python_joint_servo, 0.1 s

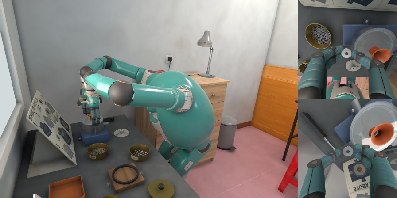R joints 132 58 -88 100 108 -85 0, 511 -97 911, 0 0 -100, 37 93 0, 31, tips 0 -25 145, 12 24 146, -12 23 146. L joints 128 52 -81 101 -75 88 -7, 487 54 910, 0 0 -100, 12 -99 0, 17, tips 0 17 144, 12 -16 145, -12 -17 146. Torso joints 356. Base. Camera 500 985 1348, -30 -90 -33, -95 31 2
right.servo_j([2.297, 1.017, -1.533, 1.737, 1.879, -1.483, 0.000])
right.gripper.move(0.031)
right.move_thumb(0.000, -0.025, 0.145)
right.move_index(0.012, 0.024, 0.146)
right.move_middle(-0.012, 0.023, 0.146)
left.servo_j([2.240, 0.916, -1.412, 1.761, -1.306, 1.542, -0.117])
left.gripper.move(0.017)
left.move_thumb(0.000, 0.017, 0.144)
left.move_index(0.012, -0.016, 0.145)
left.move_middle(-0.012, -0.017, 0.146)
torso.move(0.356)
base.move(0.000, 0.000, 0.000)

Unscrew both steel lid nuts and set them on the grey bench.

right.servo_j([2.338, 1.018, -1.584, 1.740, 1.903, -1.455, 0.482])
right.move_thumb(0.000, -0.024, 0.145)
right.move_index(0.012, 0.023, 0.146)
left.servo_j([2.269, 0.923, -1.444, 1.764, -1.286, 1.523, 0.376])
left.gripper.move(0.002)
left.move_thumb(0.000, -0.005, 0.133)
left.move_index(0.012, 0.002, 0.138)
left.move_middle(-0.012, 0.003, 0.138)
torso.move(0.354)
